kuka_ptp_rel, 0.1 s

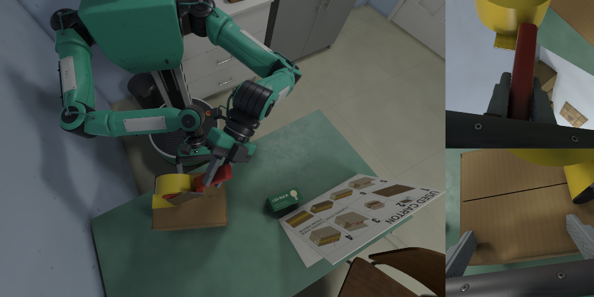R joints 83 -7 -82 77 -142 91 82, 674 176 994, 68 -3 -73, -4 -100 0, 110. L joints 75 44 -44 92 -102 69 -126, 746 227 1187, 64 -53 -55, 4 74 -67, 22. Torso joints 597. Base. Camera 878 248 1658, -41 2 -91, 12 99 -3

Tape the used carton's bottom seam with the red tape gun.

R: PTP_REL {A1 -0.05, A2 -0.06, A3 -0.01, A4 -0.32, A5 0.16, A6 -0.18, A7 -0.29}
R: GRIP(110.0)
L: PTP_REL {A1 -1.98, A2 1.62, A3 1.59, A4 -0.99, A5 2.67, A6 -1.55, A7 -2.23}
L: GRIP(0.0)
